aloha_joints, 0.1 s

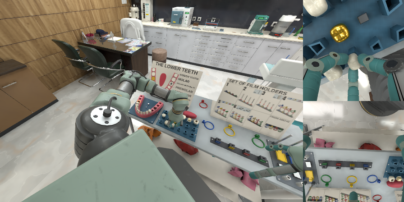R joints 92 33 -81 114 -126 121 130, 436 -120 255, 0 0 -100, 0 100 0, 142, tips 0 -82 147, 71 41 147, -71 41 147. L joints 63 56 -85 117 -142 97 -31, 402 276 39, 0 0 -100, 45 -89 0, 17, tips 0 16 146, 15 -9 146, -14 -9 146. Torso joints 453. Base. Head 54 46. Camera 73 67 648, 40 57 -72, 81 -58 0
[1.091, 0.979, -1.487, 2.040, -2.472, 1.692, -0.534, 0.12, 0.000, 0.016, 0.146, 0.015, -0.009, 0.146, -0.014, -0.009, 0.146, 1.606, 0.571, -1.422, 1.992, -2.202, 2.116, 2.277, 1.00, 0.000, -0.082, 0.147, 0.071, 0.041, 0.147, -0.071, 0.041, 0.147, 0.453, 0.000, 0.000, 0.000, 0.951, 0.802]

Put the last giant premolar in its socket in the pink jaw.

[1.166, 1.010, -1.467, 2.094, -2.429, 1.770, -0.542, 0.02, 0.000, 0.006, 0.142, 0.003, -0.002, 0.139, -0.002, -0.001, 0.139, 1.606, 0.571, -1.421, 1.993, -2.202, 2.116, 2.277, 1.00, 0.000, -0.082, 0.147, 0.071, 0.041, 0.147, -0.071, 0.041, 0.147, 0.453, 0.000, 0.000, 0.000, 0.950, 0.802]
